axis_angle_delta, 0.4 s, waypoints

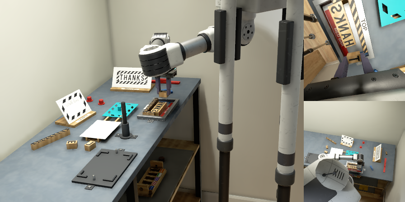R 528 148 63, 0 0 -100, 83 56 0, 35. Base. Camera -885 1020 681, 81 -46 -37, -52 -85 -6

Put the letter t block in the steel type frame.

position: -0.9 0.7 -0.8; rotation: 0.04 0.08 1.00 5.4; gripper: 2.3
base: 0.0 0.0 0.0
